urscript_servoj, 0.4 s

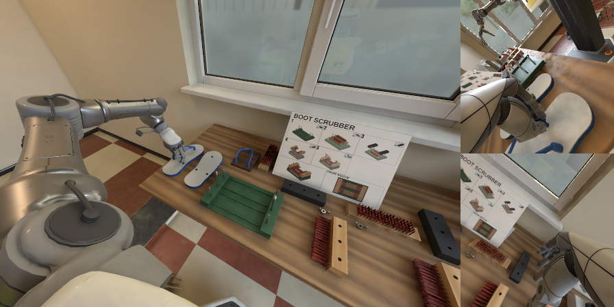R joints 17 110 -6 131 84 -59 50, 521 -428 299, 0 0 -100, 100 0 0, 104, tips 9 -10 133, 25 112 135, 7 113 135, -11 113 131. L joints 51 88 -67 77 142 -77 -114, 513 559 51, 13 -9 -99, 15 99 -7, 3, tips 17 -40 134, 26 -58 135, 7 -59 136, -11 -44 69. Torso joints 569. Base. Head 30 40. Camera 127 43 577, 66 38 -65, 50 -87 0
servoj([0.2910, 1.9154, -0.1074, 2.2874, 1.4679, -1.0217, 0.8767]) # right
rq_move(0) # right
set_thumb([0.009, -0.010, 0.133]) # right
set_index([0.025, 0.112, 0.135]) # right
set_middle([0.007, 0.113, 0.135]) # right
set_ring([-0.011, 0.113, 0.131]) # right
servoj([0.8913, 1.5342, -1.1747, 1.3362, 2.4828, -1.3399, -1.9878]) # left
rq_move(248) # left
set_thumb([0.017, -0.040, 0.134]) # left
set_index([0.026, -0.058, 0.135]) # left
set_middle([0.007, -0.059, 0.136]) # left
set_ring([-0.011, -0.044, 0.069]) # left
set_torso([0.569])
set_base([0.000, 0.000, 0.0000])
set_head([0.5243, 0.6987])

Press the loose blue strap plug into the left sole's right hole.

servoj([0.2900, 1.9175, -0.1078, 2.2874, 1.4684, -1.0192, 0.8769]) # right
servoj([0.8928, 1.5404, -1.1735, 1.3474, 2.4849, -1.3322, -1.9750]) # left
rq_move(255) # left
set_thumb([0.018, -0.050, 0.131]) # left
set_index([0.024, -0.053, 0.133]) # left
set_middle([0.006, -0.053, 0.133]) # left
set_ring([-0.011, -0.044, 0.064]) # left
set_base([0.000, 0.000, -0.0003])
set_head([0.5213, 0.6984])
